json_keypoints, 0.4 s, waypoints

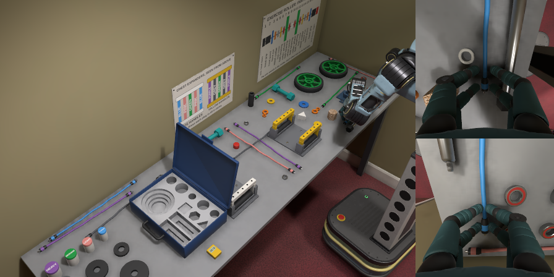R 389 -395 17, 0 4 -100, 99 10 0, 2, tips 19 -10 132, 19 9 132, -19 12 130, -19 -12 130. L 343 -22 26, 1 -4 -100, -99 -12 0, 17, tips 19 16 131, 19 -17 131, -19 -17 131, -19 17 131. Base. Camera -491 1610 1447, 57 -46 -68, -63 -78 0
{"right": {"points": [389.4, -399.8, 136.9, 378.0, -395.7, 17.0, 399.7, -393.4, 17.0], "thumb": [18.5, -9.6, 132.0], "index": [18.6, 8.5, 131.7], "middle": [-18.6, 12.0, 130.4], "ring": [-18.6, -11.9, 129.9]}, "left": {"points": [342.2, -16.4, 146.4, 324.8, -23.8, 26.5, 361.1, -19.3, 26.5], "thumb": [18.6, 16.3, 131.3], "index": [18.6, -16.5, 131.1], "middle": [-18.6, -16.5, 131.1], "ring": [-18.6, 16.7, 131.1]}, "base": [0.0, 0.0, 0.000]}

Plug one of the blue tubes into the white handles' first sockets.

{"right": {"points": [389.2, -399.3, 136.6, 378.5, -395.1, 16.8, 398.4, -392.7, 16.8], "thumb": [18.5, 19.7, 113.4], "index": [18.6, -30.2, 101.7], "middle": [-18.6, -24.4, 105.1], "ring": [-18.6, 23.3, 105.6]}, "left": {"points": [342.2, -16.6, 134.0, 326.4, -23.8, 14.1, 359.9, -19.9, 14.2], "thumb": [18.6, 13.2, 131.3], "index": [18.6, -13.9, 131.2], "middle": [-18.6, -13.9, 131.1], "ring": [-18.6, 14.1, 131.1]}, "base": [-0.1, 0.0, 0.000]}
